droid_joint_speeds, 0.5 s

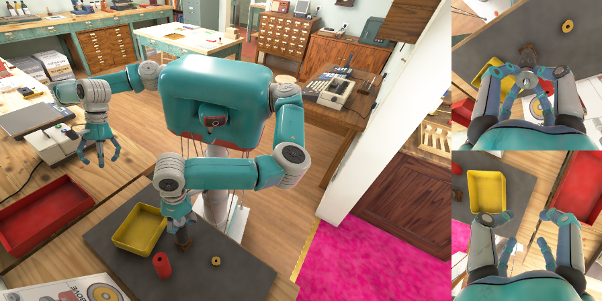R joints 60 64 -37 129 -103 101 22, 419 -253 1105, 36 3 -93, -62 -74 -26, 58, tips 0 -36 123, 35 0 123, 0 35 123, -35 0 123. L joints 82 27 -65 78 -95 95 158, 493 57 1028, -2 -2 -100, -2 100 -2, 32, tips 0 23 122, 23 0 123, 0 -22 123, -22 0 123. Torso joints 504. Base. Camera 763 259 1595, -72 -20 -67, -31 95 5

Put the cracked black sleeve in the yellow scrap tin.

[0.40, -0.49, -0.32, -0.43, -0.13, -0.16, -0.19, 0.54, 0.000, 0.000, 0.000, 0.000, 0.000, 0.000, 0.000, 0.000, 0.000, 0.000, 0.000, 0.000, 0.13, 0.04, 0.07, -0.01, 0.10, 0.13, -0.01, 0.87, 0.000, 0.000, 0.000, 0.000, 0.000, 0.000, 0.000, 0.000, 0.000, 0.000, 0.000, 0.000, 0.004, 0.000, 0.000, 0.000]
